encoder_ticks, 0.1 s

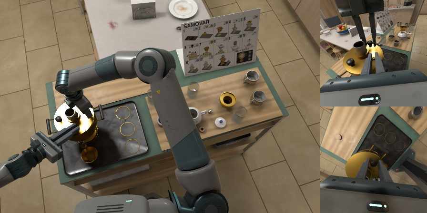R joints 115 0 -121 87 -61 63 138, 584 79 232, 0 0 -100, -90 -44 0, 34. L joints 74 69 -96 136 -150 21 -135, 527 140 228, 52 -74 -43, -82 -57 0, 11. Torso joints 753. Base. Camera 52 -95 1294, 40 -12 -91, -29 -96 0
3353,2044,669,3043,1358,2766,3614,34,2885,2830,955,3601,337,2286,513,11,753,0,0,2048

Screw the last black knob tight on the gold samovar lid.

3319,2062,722,3043,1304,2812,3240,34,2889,2829,951,3600,342,2288,511,0,752,0,0,2048
